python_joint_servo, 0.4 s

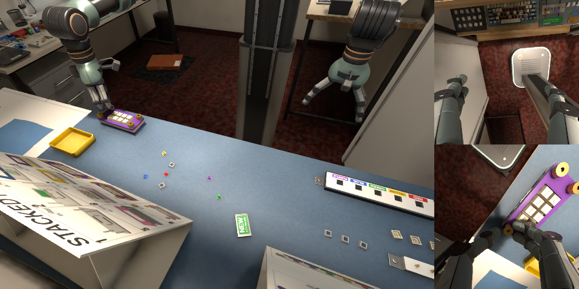R joints -9 32 100 32 -89 -34, 374 -396 56, 0 0 -100, 77 64 0, 20, tips 0 -19 145, 12 18 146, -12 18 146. L joints -46 12 132 9 -85 90, 173 263 62, -1 -1 -100, -13 -99 1, 126, tips 0 75 145, 12 -74 147, -12 -74 147. Torso joints 902. Base. Camera 757 152 471, -61 -27 -75, -37 93 -3
right.servo_j([-0.154, 0.560, 1.741, 0.551, -1.560, -0.601])
right.gripper.move(0.020)
right.move_thumb(0.000, -0.019, 0.145)
right.move_index(0.012, 0.018, 0.146)
right.move_middle(-0.012, 0.018, 0.146)
left.servo_j([-0.806, 0.206, 2.302, 0.151, -1.492, 1.576])
left.gripper.move(0.126)
left.move_thumb(0.000, 0.075, 0.145)
left.move_index(0.012, -0.074, 0.147)
left.move_middle(-0.012, -0.074, 0.147)
torso.move(0.902)
base.move(0.000, 0.000, 0.000)

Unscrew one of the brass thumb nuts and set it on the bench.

right.servo_j([-0.156, 0.553, 1.747, 0.544, -1.561, 0.300])
right.move_thumb(0.000, -0.018, 0.145)
right.move_middle(-0.012, 0.017, 0.146)
